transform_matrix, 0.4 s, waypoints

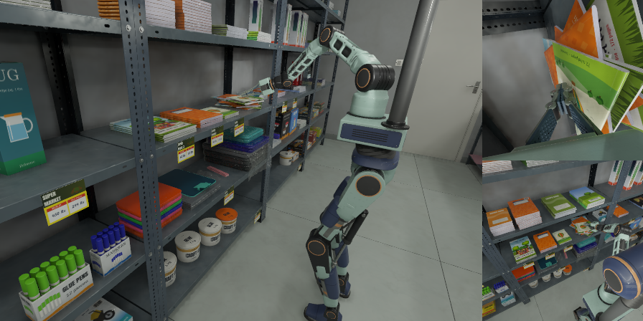R 771 -292 1017, 90 17 -41, -40 -9 -91, 0. Base. Camera -66 1200 1263, 45 -81 -38, -86 -51 5
matrix: 0.189 -0.397 0.898 0.771 -0.982 -0.089 0.168 -0.292 0.013 -0.914 -0.406 1.017; gripper: 0.000
base: 0.000 0.000 0.000

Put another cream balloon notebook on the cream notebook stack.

matrix: 0.199 -0.413 0.889 0.714 -0.980 -0.092 0.176 -0.276 0.009 -0.906 -0.423 1.012
